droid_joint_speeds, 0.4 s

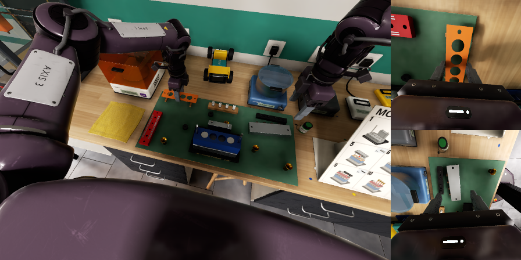R joints 127 34 -133 94 -68 28 46, 530 -229 945, 0 0 -100, -99 -13 0, 70. L joints 97 22 -123 61 -66 20 41, 612 216 807, 0 0 -100, 100 0 0, 49. Torso joints 665. Base. Camera 123 16 1359, 49 13 -86, 24 -97 0

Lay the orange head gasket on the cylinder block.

[0.00, 0.00, 0.00, 0.00, 0.00, 0.01, 0.00, 0.36, 0.45, 0.16, 0.20, 0.84, -0.27, -0.04, 0.54, 0.64, -0.002, 0.000, 0.000, 0.000]
